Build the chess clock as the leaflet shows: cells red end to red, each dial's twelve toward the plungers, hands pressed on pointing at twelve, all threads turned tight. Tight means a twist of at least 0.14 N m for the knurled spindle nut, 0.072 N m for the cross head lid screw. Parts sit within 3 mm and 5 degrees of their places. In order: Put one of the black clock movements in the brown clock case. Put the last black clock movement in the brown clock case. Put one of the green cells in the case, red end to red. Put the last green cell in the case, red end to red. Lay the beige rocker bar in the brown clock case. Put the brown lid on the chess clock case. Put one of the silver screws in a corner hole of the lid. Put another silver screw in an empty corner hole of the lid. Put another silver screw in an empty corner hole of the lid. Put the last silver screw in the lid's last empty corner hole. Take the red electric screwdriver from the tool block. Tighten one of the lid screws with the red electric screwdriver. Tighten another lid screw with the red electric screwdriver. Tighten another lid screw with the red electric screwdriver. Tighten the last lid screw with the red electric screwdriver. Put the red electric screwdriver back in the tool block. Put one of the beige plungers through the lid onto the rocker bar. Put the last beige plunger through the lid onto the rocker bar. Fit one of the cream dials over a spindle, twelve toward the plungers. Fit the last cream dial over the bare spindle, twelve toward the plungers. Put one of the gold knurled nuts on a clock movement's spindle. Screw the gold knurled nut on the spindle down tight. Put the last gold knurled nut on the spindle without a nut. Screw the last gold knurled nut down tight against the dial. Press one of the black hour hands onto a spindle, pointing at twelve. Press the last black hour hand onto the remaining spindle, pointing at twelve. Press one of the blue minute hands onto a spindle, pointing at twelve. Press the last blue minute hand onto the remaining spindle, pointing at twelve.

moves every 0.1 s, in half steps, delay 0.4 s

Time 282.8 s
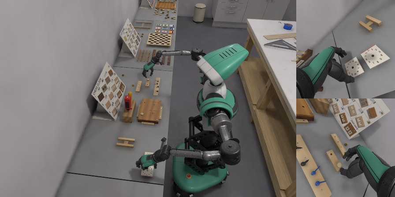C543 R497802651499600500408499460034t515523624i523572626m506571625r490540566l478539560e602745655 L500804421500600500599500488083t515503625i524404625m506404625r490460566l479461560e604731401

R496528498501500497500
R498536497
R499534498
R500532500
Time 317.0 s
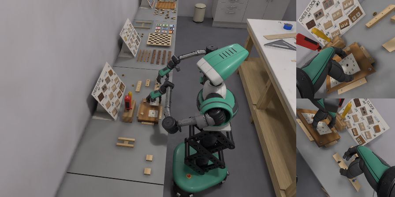C543 R530790613500600500405500468036t515521624i524572625m507572625r490540566l478539559e630738655 L512802566500600500599500489069t515496624i523412625m507412625r490458556l478459551e537773478

L500516500
L500512500
hold
hold
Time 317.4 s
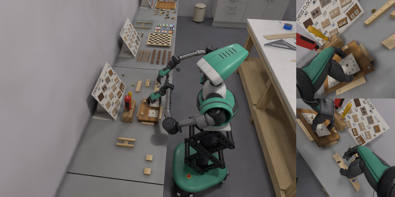C543 R530790613500600500405500468036t515521624i524572625m507572625r490540566l478539559e630738655 L512807565500600499599500488069t515496624i523412625m507412625r490458556l478459551e538774478

hold
L502500499
hold
hold
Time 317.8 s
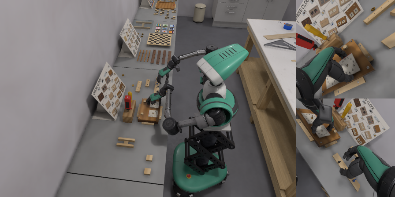C543 R530790613500600500405500468036t515521624i524572625m507572625r490540566l478539559e630738655 L512809565500600499599500488069t515496624i523412625m507412625r490458556l478459551e538775478

hold
Lt500495500i500502500m500502500
L500498500500502500500t499500500i500501500m500501500
L500496500t500501500i500499500m500499500
L500494500500500500500t500501500i500498500m500498500
L500496500500498500500t500502500i500497500m500497500
Lt500503500i500497500m500497500
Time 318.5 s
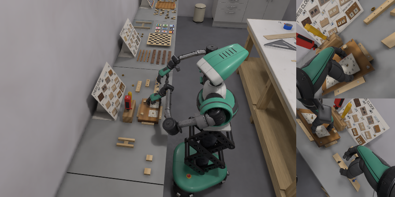C543 R530790613500600500405500468036t515521624i524572625m507572625r490540566l478539559e630738655 L512809565500600499599500488070t515497624i524412625m507412626r490458556l478459551e538775477

Li500497500m500496500r500501502l500501502
Lr500503503l501502503
L500498500t500496500i500503500m500503500r500502509l501502508
L502494499t500490500i500509500m500510500
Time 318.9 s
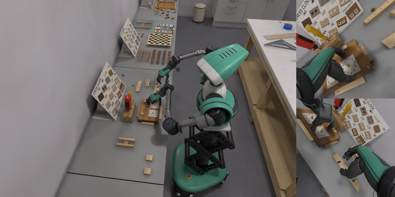C543 R530790613500600500405500468036t515521624i524572625m507572625r490540566l478539559e630738655 L512808565500600499599500488077t515500624i524408625m507408626r490458556l478459551e538775478

L502492499t500487500i500512500m500512500
L502494499t500488500i500512500m500512500r500499502
Lt500498500i500501500m500501500
Lt500494500i500503500m500503499r500499499l500499499
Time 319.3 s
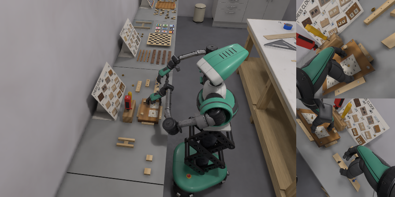C543 R530790613500600500405500468036t515521624i524572625m507572625r490540566l478539559e630738655 L512808565500600499599500488065t515494624i524414625m507413626r490460565l479461559e538775478

Lt500498500i500503500m500504500r499500500l500499500
Lt500496500r500500501
Lt500497500m500502500r500500501
Lt500491499i500504499m500503499r500500498l500500498
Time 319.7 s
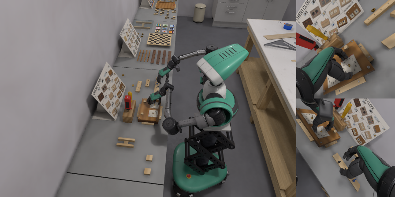C543 R530790613500600500405500468036t515521624i524572625m507572625r490540566l478539559e630738655 L512807565500600499599500488052t515487624i524419625m507419625r490460566l479461559e538775478

Lt500499500i500501500m499500500r500500499l500501500
L500502500t500502500i500499500m500499500
L500506500r500500501
L500508500
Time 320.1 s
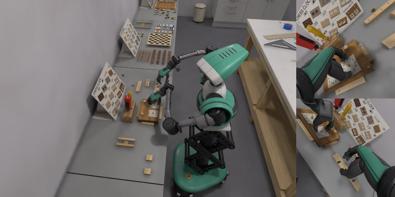C543 R530790613500600500405500468036t515521624i524572625m507572625r490540566l478539559e630738655 L512807565500600499599500488041t515481624i524424625m507424625r490460566l479460559e538775478

L500508500
hold
L499504503
L496504505
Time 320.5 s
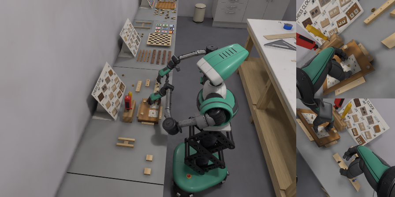C543 R530790613500600500405500468036t515521624i524572625m507572625r490540566l478539559e630738655 L512808565500600499599500488044t515482624i524424625m507423625r490460566l479461559e538775478

L494504506
L495504508
L498504504
L502502499i501498501
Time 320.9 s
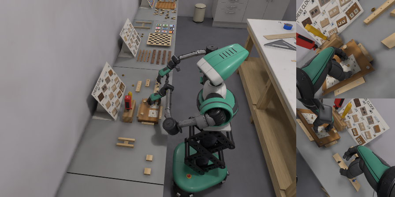C543 R530789613500600500405500468036t515521624i524572625m507572625r490540566l478539559e630738655 L512809566500600499599500488044t514483624i523425625m507423625r490460566l479461559e538775478

L506502494
L508504490
L509504488
L509504488
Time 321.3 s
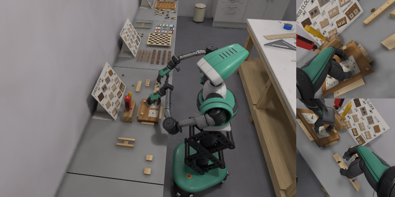C543 R530790613500600500405500468036t515521624i524572625m507572625r490540566l478539559e630738655 L512809566500600499599500488044t515483624i523425625m507423625r490460566l479461559e538775479

L506504491
L503504493
Li499503499
hold
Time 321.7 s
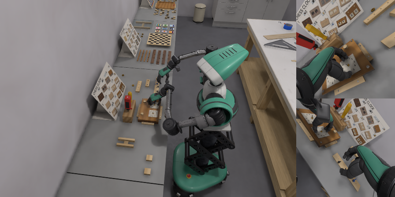C543 R530790613500600500405500468036t515521624i524572625m507572625r490540566l478539559e630738655 L513808565499600499599501488045t515483624i525422626m507423625r490460566l479461559e539776477

L502502499i499503499
L502502499i499503500
hold
hold
Rt500499500i500502501m500499500
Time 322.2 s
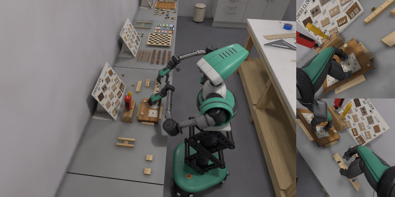C543 R530790613500600500405500468036t515521624i524572625m507572625r490540566l478539559e630738655 L513809564500600499599500488044t515483624i524423625m507423625r490460566l479461559e539776476

Rt500492501i499510502m499491496
Rt500481502i496522502m498479480 Li499502500
Rt500474500i495526499m499474461
Rt500476497i494521496m501483458
Ri495511497
Ri497505498m501498492 Li500501500
Rm500500497
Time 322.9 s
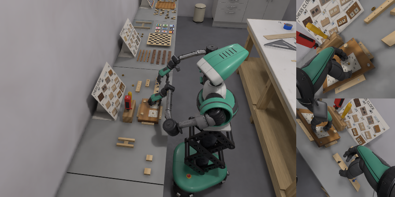C543 R530790613500600500405500468050t515507626i521590628m505555611r490540566l478539559e630738655 L513808564500600499599500488044t515483624i523424625m507423625r490460566l479461559e539776476

Li501501500
hold
hold
hold
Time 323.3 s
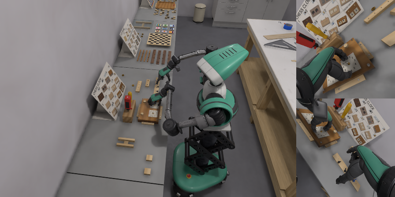C543 R530790613500600500405500468071t515488623i515605624m506543577r490540566l478539559e630738655 L513808564500600499599500488044t515483624i523424625m507423625r490460566l479461559e539776476

hold
Li500500501
hold
R489504505500502500500t501511502i500489502 L502492499
R467510511500508500500t501515501i500483500 L502472499
R440516520500526500500t500516497i499484496 L501450486i500500499
R418522527500550500500t500512490i500488488 L500438453500504500500i500499499e482460455
R408524530501570502500t500512483i501488484 L499442418500508500500e484456416
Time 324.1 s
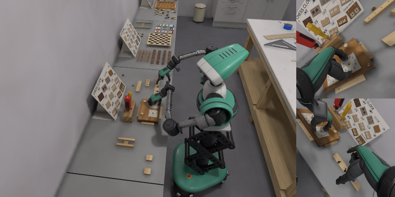C543 R530790613500600500405500469067t515491623i515603624m506544575r490540566l478539559e630738655 L514808564500600499599500488044t515483624i524424626m507423625r490460566l479461559e539776476

R407520529501580502500t501509486i502490488 L500456390500514500500e502470384
R411518527501584502500t500511492i501490495 L504470373499518498500e522484367
R415518526503584501500t500502499i500500499m500500499 L503476367499520498500e541484356
R418518527504584502500t500506499i500497499m500500498r500500498l501500499 L503480367499522498500e560480353
